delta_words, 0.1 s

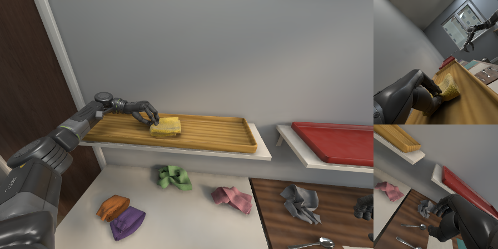R 424 379 187, 5 98 17, 26 -17 95, 30, tips 15 24 124, 21 69 125, 4 69 125, -13 70 121, -27 71 110. L -140 319 567, 64 76 -4, -76 64 4, 3, tips 15 -35 124, 23 -52 126, 4 -54 128, -12 -44 120, -28 -49 109. Base. Head 27 30. Camera 731, 0 50 87, 100 0 0

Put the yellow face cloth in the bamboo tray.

R right 0 tipaway 0 open 1t500500500r500500501l500500500 L left 6 down 1 tipaway 0 close 3t504470486i497520491m501514492r500501500l500500500 B500500500
